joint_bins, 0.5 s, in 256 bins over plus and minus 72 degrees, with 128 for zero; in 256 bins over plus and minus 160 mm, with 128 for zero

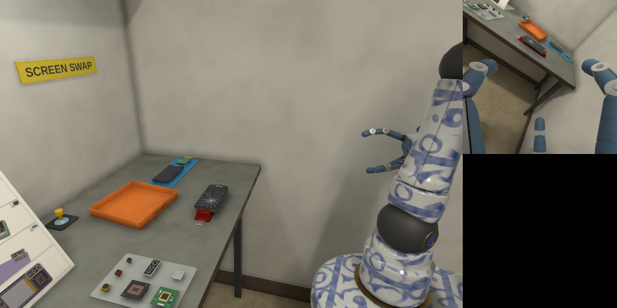R joints 127 9 12 127 46 105 -59, 143 -231 187, 92 30 -26, 32 -95 3, 124, tips 0 -70 147, 61 35 147, -61 35 147. Torso joints 329. Base. Camera 162 612 505, 43 -82 -38, -89 -46 -1

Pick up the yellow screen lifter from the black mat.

128 127 128 128 128 129 129 162 128 137 128 115 121 128 141 121 128 128 128 128 128
